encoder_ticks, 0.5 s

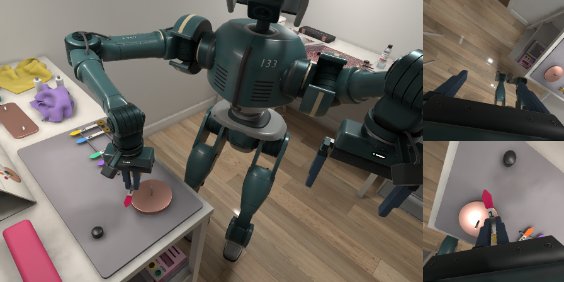R joints 93 38 -98 101 -89 84 -140, 460 -145 77, 0 0 -100, 40 -92 0, 11. L joints 141 48 -123 88 122 -99 32, 454 305 322, 0 0 -100, 0 -100 0, 110. Torso joints 331. Base. Camera 840 193 664, -72 -26 -65, -43 90 12
3105,2475,938,3195,1040,3002,452,11,3656,2594,645,3044,3431,916,2416,110,331,0,0,2048

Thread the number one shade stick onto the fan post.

3102,2339,935,3054,1056,2995,366,0,3655,2594,645,3045,3431,917,2416,110,332,0,0,2048
